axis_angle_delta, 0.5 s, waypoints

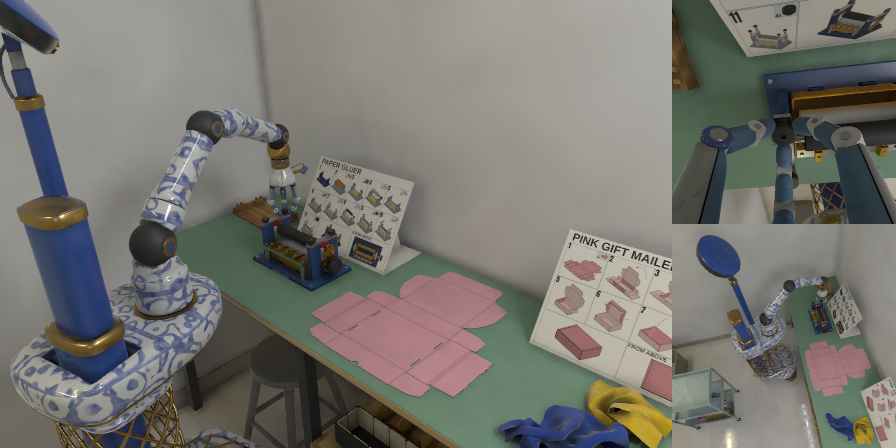R 626 36 155, 0 0 -100, -78 -63 0, 25, tips 0 -19 147, 17 10 147, -20 11 148. Base. Camera -745 -1068 915, 75 50 -43, 53 -85 -6

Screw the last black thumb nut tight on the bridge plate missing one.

position: 0.0 -0.1 -0.1; rotation: 0.00 0.01 1.00 64.1; gripper: 3.3; thumb: 0.0 -0.5 0.0; index: 0.5 0.2 0.0; middle: -0.1 0.1 -0.1
